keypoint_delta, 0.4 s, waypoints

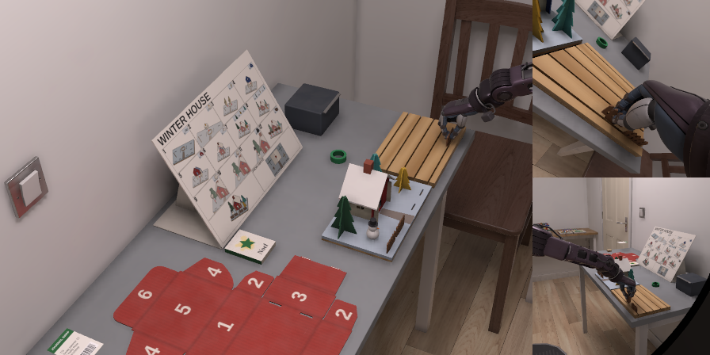R 414 1191 1612, -6 100 3, -88 -7 47, 0, tips 12 35 105, 19 46 106, 6 46 105, -8 33 49, -18 33 44. Base. Camera 1242, -3 63 78, 100 5 0

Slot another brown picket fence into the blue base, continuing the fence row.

R500492500t502512496i500494498m499495498r500501498l500501499 B500500500
